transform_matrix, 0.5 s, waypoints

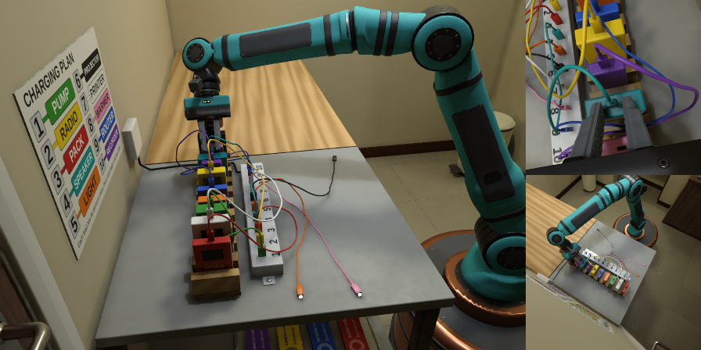R 832 -129 932, 0 58 -81, 100 0 0, 22. Base. Camera 774 773 1399, -6 -85 -53, -99 10 -4
matrix: -0.004 1.000 -0.003 0.832 0.813 0.005 0.582 -0.129 0.582 0.000 -0.813 0.932; gripper: 0.022
base: 0.000 0.000 0.000

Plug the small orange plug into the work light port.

matrix: -0.007 1.000 -0.007 0.832 0.812 0.010 0.583 -0.137 0.583 -0.001 -0.813 0.946
